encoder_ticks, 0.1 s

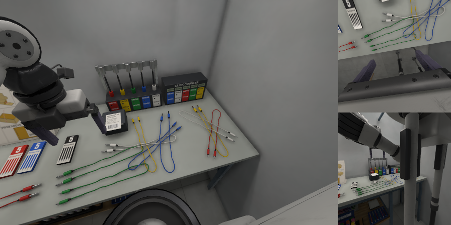R joints -97 109 55 125 53 105 142, 511 142 302, 0 0 -100, 0 -100 0, 110. Torso joints 591. Base. Head -18 45. Camera 248 -25 585, 67 -22 -71, -31 -95 0
939,3294,2669,3466,2648,3245,3658,110,591,0,0,2048,1844,2563

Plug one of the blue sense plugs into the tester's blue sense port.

935,3292,2664,3467,2646,3246,3659,110,591,17,0,2018,1844,2563
